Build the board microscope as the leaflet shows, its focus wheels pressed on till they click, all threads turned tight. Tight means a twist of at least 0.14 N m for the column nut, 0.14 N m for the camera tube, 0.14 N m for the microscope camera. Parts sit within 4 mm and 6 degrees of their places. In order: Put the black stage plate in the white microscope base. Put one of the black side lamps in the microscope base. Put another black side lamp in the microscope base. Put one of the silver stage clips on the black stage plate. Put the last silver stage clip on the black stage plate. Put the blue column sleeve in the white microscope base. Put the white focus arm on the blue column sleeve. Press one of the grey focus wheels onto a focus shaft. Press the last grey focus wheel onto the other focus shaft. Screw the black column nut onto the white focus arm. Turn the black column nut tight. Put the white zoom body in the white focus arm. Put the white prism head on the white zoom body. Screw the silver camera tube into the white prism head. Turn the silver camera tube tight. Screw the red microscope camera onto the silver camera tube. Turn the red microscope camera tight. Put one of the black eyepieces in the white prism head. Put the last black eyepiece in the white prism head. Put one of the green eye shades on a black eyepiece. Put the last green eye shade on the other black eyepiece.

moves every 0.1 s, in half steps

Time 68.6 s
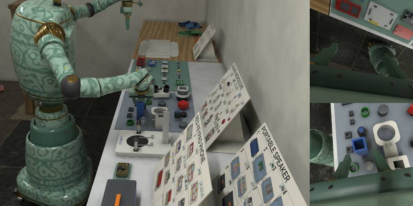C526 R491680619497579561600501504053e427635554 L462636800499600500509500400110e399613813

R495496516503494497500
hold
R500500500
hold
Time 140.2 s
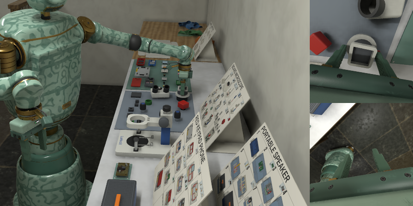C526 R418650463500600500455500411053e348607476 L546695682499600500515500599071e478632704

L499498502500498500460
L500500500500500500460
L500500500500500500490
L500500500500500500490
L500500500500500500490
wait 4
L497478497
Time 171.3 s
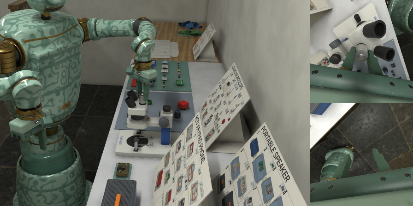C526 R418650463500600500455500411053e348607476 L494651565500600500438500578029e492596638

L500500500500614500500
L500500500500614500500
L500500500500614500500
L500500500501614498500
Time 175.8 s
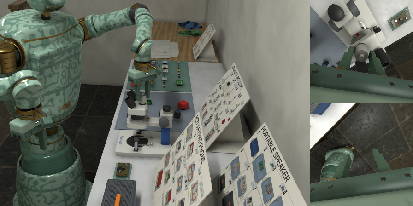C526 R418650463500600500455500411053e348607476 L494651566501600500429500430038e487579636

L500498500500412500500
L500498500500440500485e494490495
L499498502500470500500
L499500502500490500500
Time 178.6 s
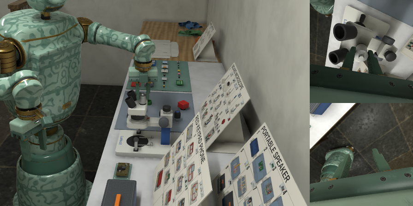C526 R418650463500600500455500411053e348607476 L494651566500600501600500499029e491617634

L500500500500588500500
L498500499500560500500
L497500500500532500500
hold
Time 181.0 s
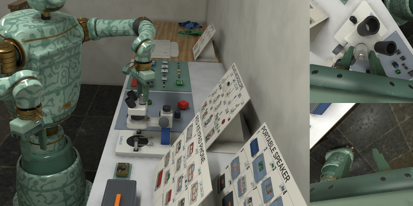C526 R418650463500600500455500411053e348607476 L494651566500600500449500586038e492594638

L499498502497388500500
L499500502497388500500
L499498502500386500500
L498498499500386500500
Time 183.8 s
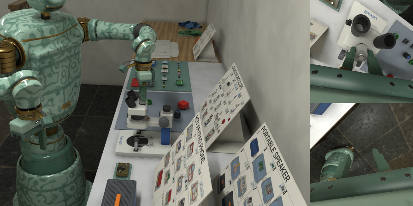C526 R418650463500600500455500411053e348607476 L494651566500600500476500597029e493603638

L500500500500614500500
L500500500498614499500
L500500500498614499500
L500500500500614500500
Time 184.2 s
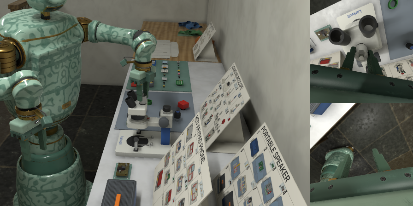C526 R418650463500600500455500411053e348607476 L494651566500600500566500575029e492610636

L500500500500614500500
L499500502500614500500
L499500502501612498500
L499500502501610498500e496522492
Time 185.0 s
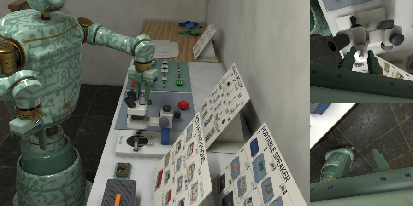C526 R418650463500600500455500411053e348607476 L494651565500600500588500453029e490620634

hold
L499500502500502500510
L499500502500502500509
hold
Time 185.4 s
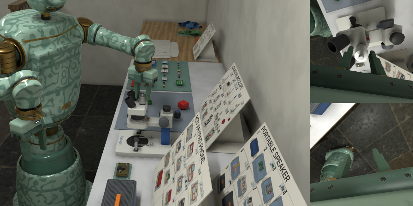C526 R418650463500600500455500411053e348607476 L494651565500600500588500452038e490620634

hold
L500496500
L500482500
L499466502
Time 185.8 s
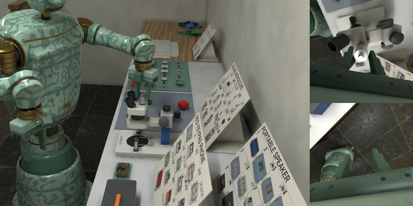C526 R419650463500600500455500411053e348607476 L494650565500600500588500452038e490619633

L501458508500498500500
L509460518500496500500
L523484542500484500500
L537508566500466500500
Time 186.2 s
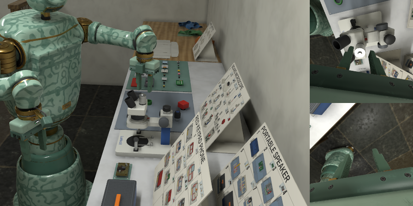C526 R418650463500600500455500411053e348607476 L497643570501600500590499457038e493613638

L545528581500442500500
L550538587499424502504
L550544587499416502500
L549544586500412500505
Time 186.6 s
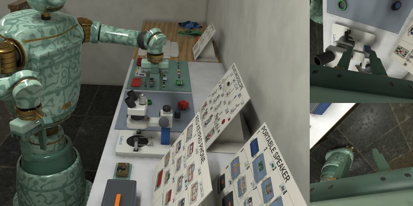C526 R418650463500600500455500411053e348607476 L507651588500600500600500508042e496616657

L549546586502412501500
L549546586500412500505
L549548586500412500500e487522570
L549550586500414500505e484522567
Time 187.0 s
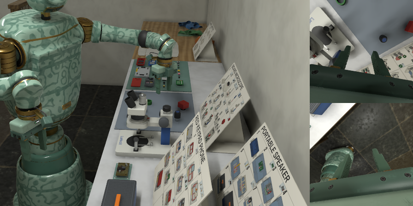C526 R418650463500600500455500411053e348607476 L518661606500600500573500568052e494619674

L550550584500414500500
L550550584500414500500
L548552583500412500500
L547552585500412500500
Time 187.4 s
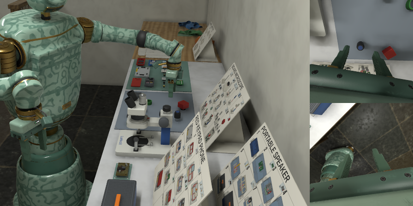C526 R418650463500600500455500411053e348607476 L529673625499600500516500599057e491622686

L547552585500414500500
L547552582500416500503
L547554582500424500500
L545552581501436498500
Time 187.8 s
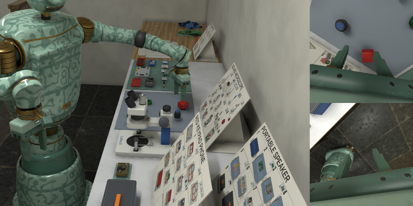C526 R418650463500600500455500411053e348607476 L539685643499600500455500589060e487624692

L537546566501460498500
L527536546501482498500
L514520524
L503506505
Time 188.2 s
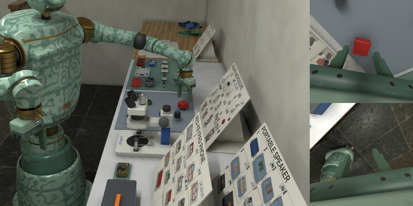C526 R419650463500600500455500411053e348607476 L545693653499600500437499578060e486627693

hold
hold
hold
hold
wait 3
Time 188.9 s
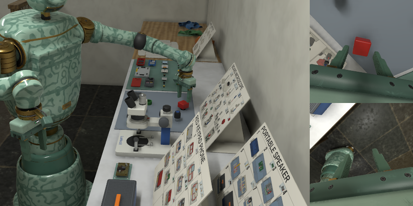C526 R418650463500600500455500411053e348607476 L545693653499600500438499578060e486627693

L498508499
L498518499498500499500
L500528500
L500532500
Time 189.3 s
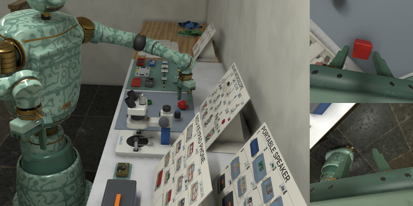C526 R418650463500600500455500411053e348607476 L545698653500600500438500579060e486629693

L499528502
L499520502
L500512500
L500506500
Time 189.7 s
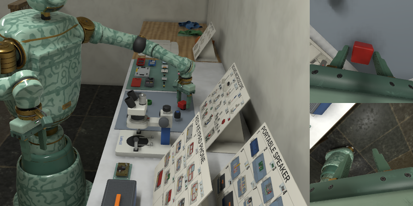C526 R418650463500600500455500411053e348607476 L545702653500600500438500578060e486631691

hold
hold
L497498500500500500460
L499498502500500500460
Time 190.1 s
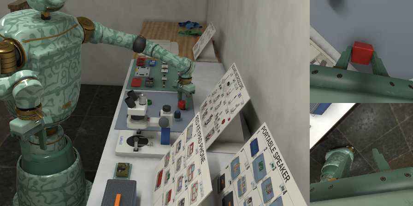C526 R418650463500600500455500411053e348607476 L545702653500600500438500578043e486631691

L500500500500500500460
L500500500500500500490
L500500500500500500490
L500500500500500500490
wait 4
L497480495500498500500
L490456484500494500500
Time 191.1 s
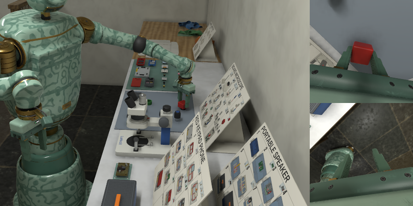C526 R419650463500600500455500411053e348607476 L545701653500600500438500578043e486630692

L478436464500478500500
L464426443499460502500
L455424425499442502500
L452424417499428502500
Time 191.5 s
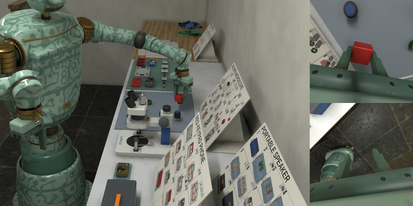C526 R418650463500600500455500411053e348607476 L538686641500600499418501558043e487625693

L450428416500422503500e520456475
L450428416500422503500e523454465
L450430413499420502500
L448432411500420500500
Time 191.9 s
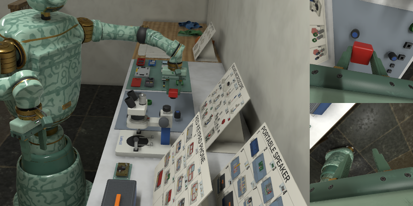C526 R419650463500600500455500411053e348607476 L528671623500600500400500503043e492616686

L447432413500422500500
L447432410499422502500
L447434410499422502500
L447434410499422502500
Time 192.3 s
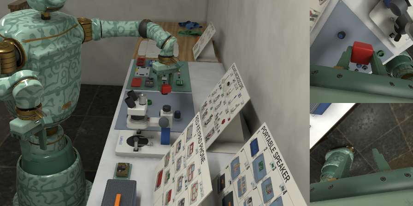C526 R419650463500600500455500411053e348607476 L517657604500600500415500447043e495604673

L447436410499422502500
L447440410499422502500
L445442409498422499500
L445444409498426499500
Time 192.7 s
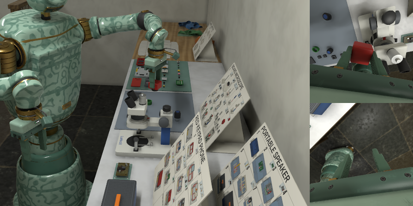C526 R419650463500600500455500411053e348607476 L505644584500600501459501409043e494590656

L448452411498440499500
L454466421497458500500
L466488444497478500500
L479504465500492500500
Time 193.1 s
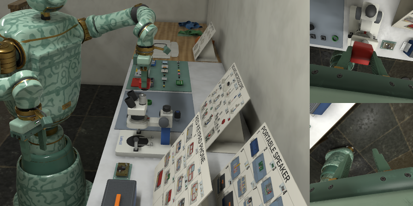C526 R418650463500600500455500411053e348607476 L496637567501600500491500400043e489581640

L490508484500498500500
hold
hold
hold
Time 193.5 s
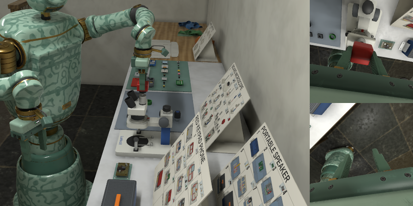C526 R419650463500600500455500411053e348607476 L494638565501600500492500400043e489581637

hold
hold
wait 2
L499504502
L499510502
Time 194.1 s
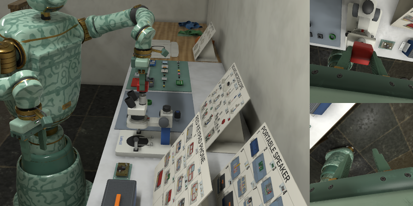C526 R418650463500600500455500411053e348607476 L494639565501600500492500400043e489582638

L500510503
L500506503
L500506500
L500508500
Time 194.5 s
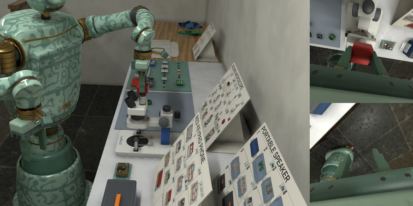C526 R418650463500600500455500411053e348607476 L494641565500600500492500400043e489583638

hold
hold
L500500503500546500500
L500500500500592500500
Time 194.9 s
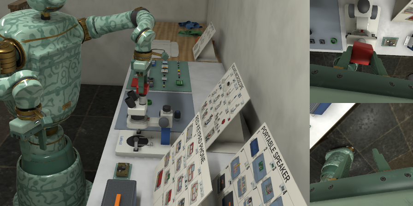C526 R418650463500600500455500411053e348607476 L494641565500600500469500405043e490584638

L500500500500608500500
L500500500500610500500
L500500500500610500500
L500500500500608500500
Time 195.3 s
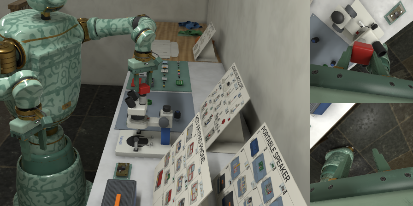C526 R418650463500600500455500411053e348607476 L494641565500600500414500449043e491592637

L499500502500608500500e505546497
L499500502501608498500
L499500502501610498500
L499500502500610500500
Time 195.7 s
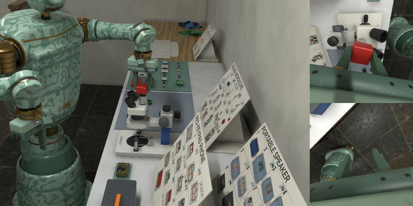C526 R418650463500600500455500411053e348607476 L494641565501600500407501538043e492601636

L499500502500610500500
L499500502501610498500e496540489
L499500502501608498500e496532492
L499500502501608498500e499508494
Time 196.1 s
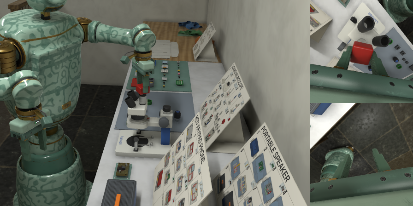C526 R418650463500600500455500411053e348607476 L494641565501600500465501594043e492608634

L499500502500610500500e500502500
L499500502500610500500e500500500
L499500502501610498500e500498500
L499500502501610498500e501502498
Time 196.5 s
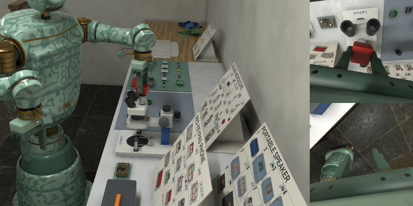C526 R418650463500600500455500411053e348607476 L494641565501600500545500589043e492608635

L502500501502610501500e500504497
L502500501502608501500e500500500
L499500502501608498500e500496503
L499500502501606498500e500498500
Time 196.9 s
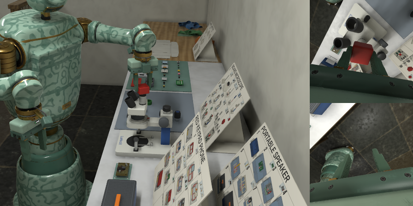C526 R418650463500600500455500411053e348607476 L494641565500600500596500528043e492609634

L502500501500586500500
L500500500500558500522e500498500
L499500502501530498500
hold
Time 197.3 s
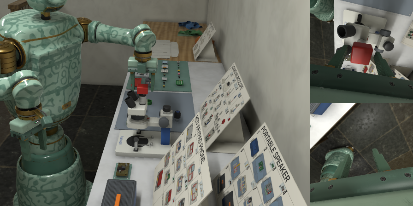C526 R418650463500600500455500411053e348607476 L494641566500600500600500491065e492608634

hold
L500498500499492502500
L500498500499454502500
L499498502500412500500
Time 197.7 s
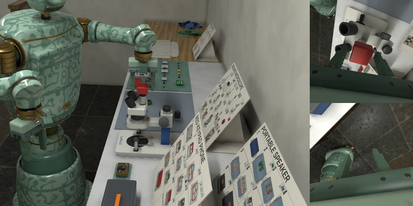C526 R419650463500600500455500411053e348607476 L494641565500600500599500515065e492607635

L499498502498394499500
L500498500498392499500
L500498500499390502500
L499498502499392502500
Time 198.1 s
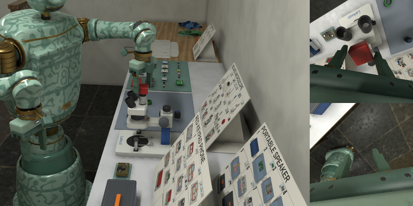C526 R418650463500600500455500411053e348607476 L494641565500600500556500583065e492599637

L499498502500392500500
L498498499498392499500
L498498499497390500500
L499498502499392502500
